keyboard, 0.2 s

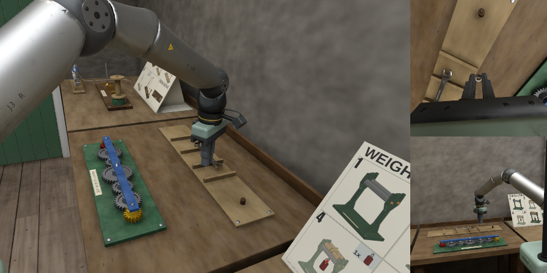R 34 405 681, 0 100 0, -51 0 -86, 12. Base. Camera 496, 3 44 90, 100 -7 0

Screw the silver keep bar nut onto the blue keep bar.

> a41 r1 q17 x4
